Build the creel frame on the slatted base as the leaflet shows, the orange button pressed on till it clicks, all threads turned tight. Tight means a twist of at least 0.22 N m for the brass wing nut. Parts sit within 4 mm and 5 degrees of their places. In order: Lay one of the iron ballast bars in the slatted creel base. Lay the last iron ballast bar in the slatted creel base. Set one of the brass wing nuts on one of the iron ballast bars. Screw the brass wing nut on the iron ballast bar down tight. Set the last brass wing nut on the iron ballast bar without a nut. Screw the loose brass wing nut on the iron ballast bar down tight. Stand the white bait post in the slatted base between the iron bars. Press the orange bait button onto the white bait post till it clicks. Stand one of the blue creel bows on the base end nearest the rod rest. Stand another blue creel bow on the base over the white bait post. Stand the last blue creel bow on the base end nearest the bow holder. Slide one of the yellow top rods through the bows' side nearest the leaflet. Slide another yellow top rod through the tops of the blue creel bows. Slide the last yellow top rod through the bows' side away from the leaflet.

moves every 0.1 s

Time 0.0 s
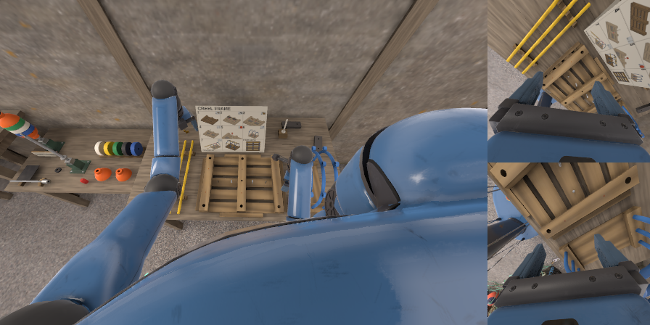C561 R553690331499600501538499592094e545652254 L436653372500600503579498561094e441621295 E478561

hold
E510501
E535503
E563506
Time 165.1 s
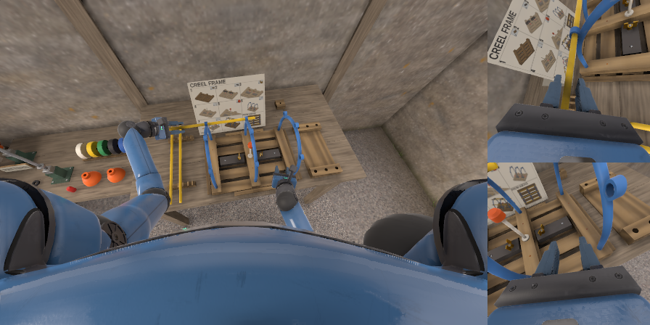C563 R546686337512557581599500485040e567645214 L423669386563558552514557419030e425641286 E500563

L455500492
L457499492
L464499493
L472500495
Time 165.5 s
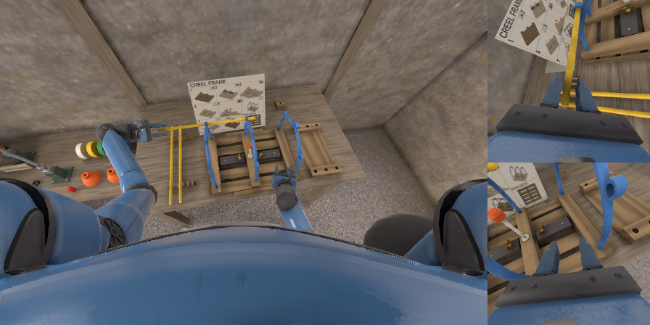C563 R546686337512557581599500485040e567645214 L404669382563558552514557419030e416637288 E500563

L482500497
L491500498
hold
hold
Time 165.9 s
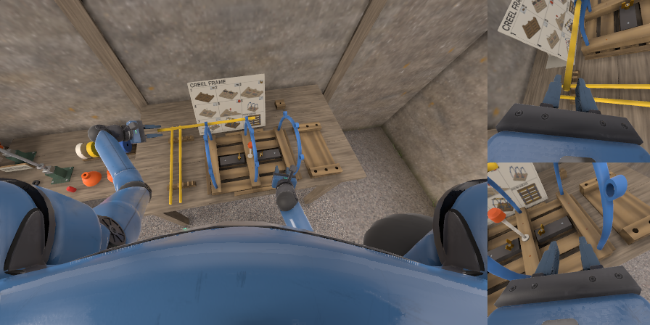C563 R547686337512557581599500485040e567645214 L399670381563558552514557419030e413635289 E500563

L500499500
hold
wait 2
L498500502
L496501503500500500470
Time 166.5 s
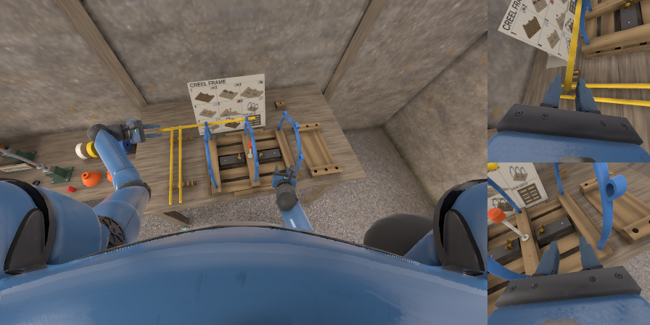C563 R546686337512557581599500485040e567645214 L398670382563558552514557419030e412634290 E500563

hold
L501500500
hold
hold
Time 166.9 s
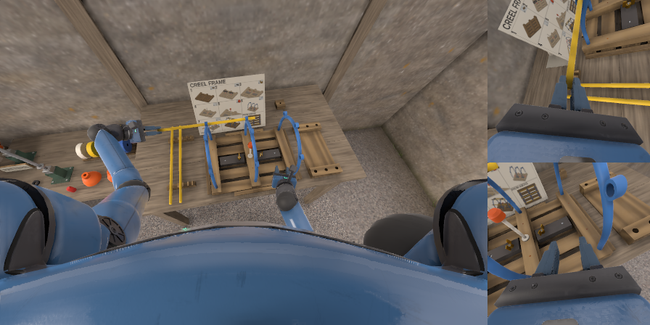C563 R546686337512557581599500485040e567645214 L398670382563558552514557419013e412634290 E500563

hold
L514500502
L528500505
L538499506
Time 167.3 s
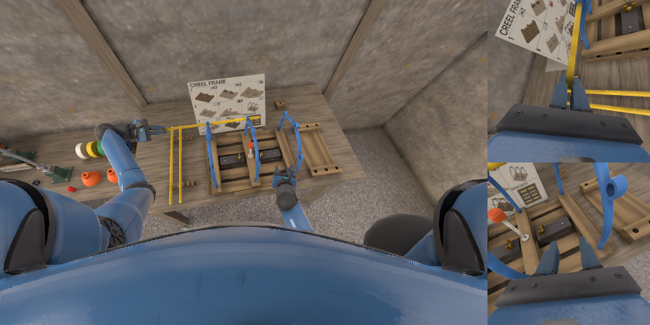C563 R547686337512557581599500485040e567645214 L406670384563558552514557419013e416636289 E500563

L543499507
L545499507
L545500507
L545500507
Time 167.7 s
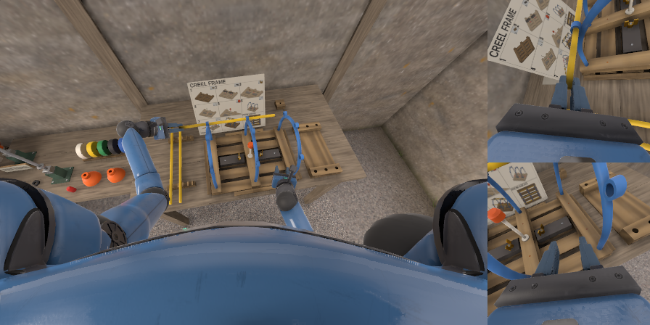C563 R546686337512557581599500485040e567645214 L426670387562558552514557419013e426641286 E500563

L543500507
L538500506
L531500505
L526500504
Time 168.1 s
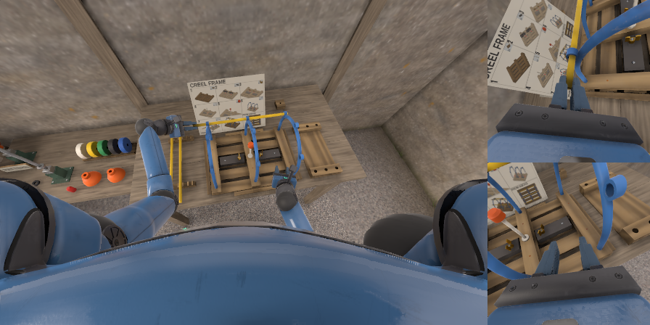C563 R546686337512557581599500485040e567645214 L442670389562558552514557419013e433643284 E500563

L522500503
L520500503
L518500502
hold
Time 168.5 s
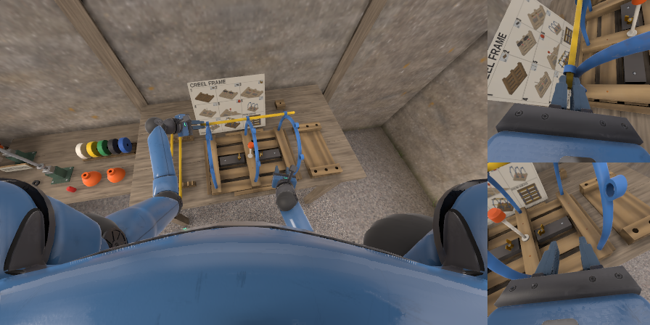C563 R546686337512557581599500485040e567645214 L450670391562558552514557419013e436644284 E500563

L501500500
L497500499
L496500499500500500517
hold
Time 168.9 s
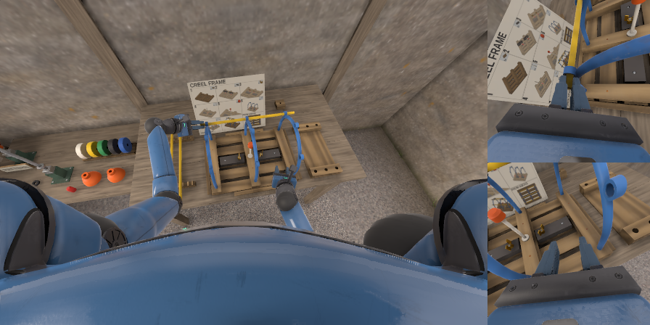C563 R546686337512557581599500485040e567645214 L449670390563558552514557419013e436644284 E500563

L499499500
hold
hold
hold
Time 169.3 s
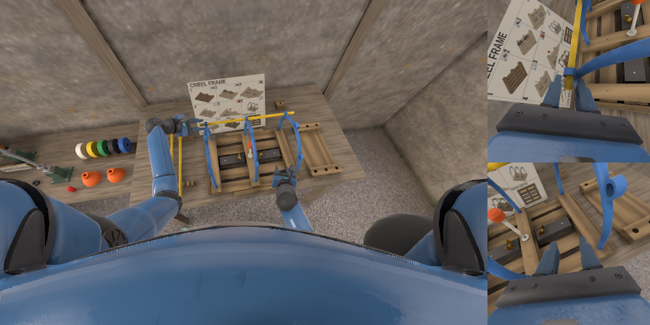C563 R546686337512557581599500485040e567645214 L449670390563558552514557419030e436644284 E500563

hold
hold
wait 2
R511488495497505502500 L487498497
R523475490494511503500 L474498493499497499508
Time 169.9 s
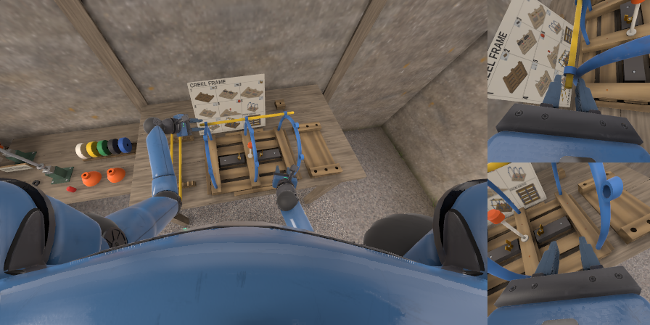C563 R548684336514559580598501482040e566645213 L447669390563558552514557419030e435644284 E500563

R531467489495513502500 L470509485492486497500
R537463491497513501500 L471523476484474495500
R542463495501513500500 L473531468481463492500
R545464499504512497500 L475534462481455490500
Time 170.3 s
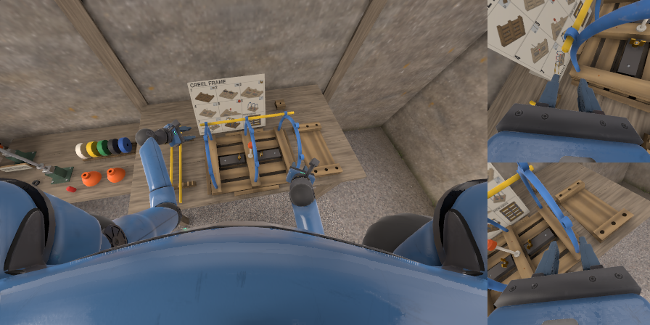C563 R564668332527562573593502463040e560644211 L434678380547565560548538421038e437648272 E500563

R540470499504510496500 L475534459485453488500
R531477499503508496500 L473533458489453488500
R517487499502505497500 L472533457493453488500
R506496500501502499500 L474531458497456488500
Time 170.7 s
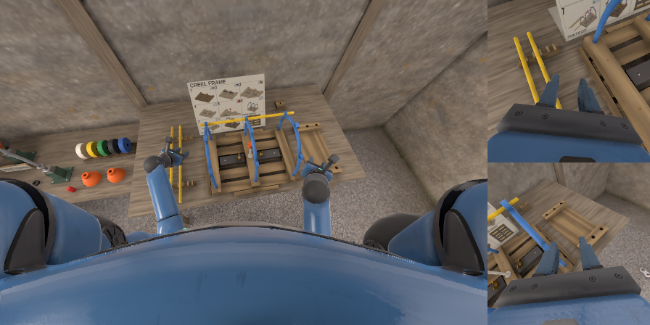C563 R577658332538558572588500453040e554645212 L422693361512572569595513470038e447652248 E500563

R501499500 L479524462500463490500
L485517469501472493500
L491510481502483496500
L496505491501491498500
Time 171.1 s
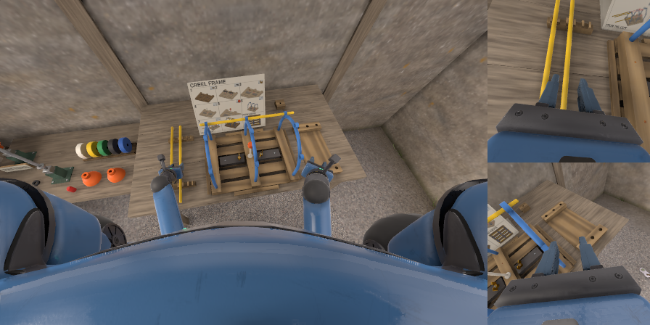C563 R578658332539557572588500453040e554645212 L415701348490571570599501513038e453651234 E500563

L498502496500496499500
hold
L500501500
hold
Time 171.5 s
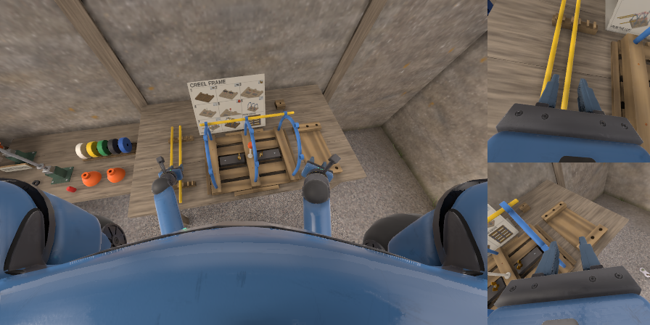C563 R578658332539557572588500453040e554645212 L414702347488571570599500516038e453651233 E500563

hold
hold
L500510502
L500521505500499500500
